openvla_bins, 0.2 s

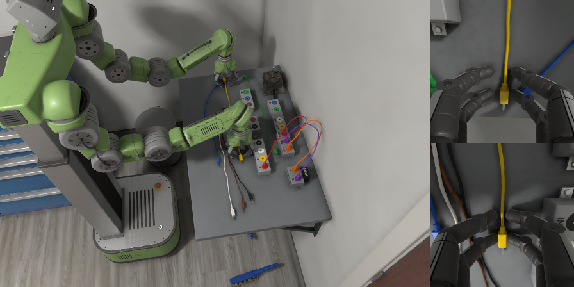R 100 37 1462, 6 56 83, 99 -17 4, 10, tips 18 -14 145, 18 12 145, -18 13 145, -18 -13 145. L 50 -286 1684, 6 56 83, -99 16 -4, 22, tips 18 19 147, 18 -19 146, -18 -19 147, -18 18 146. Base. Camera 1246, -6 -56 -82

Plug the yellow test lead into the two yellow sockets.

128 128 128 128 128 128 26 128 129 129 128 128 130 128 130 130 128 126 130 128 128 128 128 128 128 32 128 124 128 128 131 128 128 131 128 128 125 128 128 128 128
